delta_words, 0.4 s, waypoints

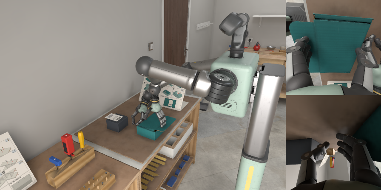R -76 793 1292, -39 71 -59, 82 -1 -57, 20, tips 0 -20 145, 23 16 146, 0 18 147, -23 18 147. L 55 728 1209, -2 100 0, -82 -2 57, 125, tips 0 72 145, 23 -71 147, 0 -71 146, -23 -70 147. Base. Camera 1654, -1 40 92, 100 3 0

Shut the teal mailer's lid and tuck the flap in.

R down 1 tipaway 0 open 1t500500500i500506502m500500500r500500500 L right 12 down 20 near 9 tipaway 7 tipleft 11t500500500i500501500m500499500r500499499 B500500500
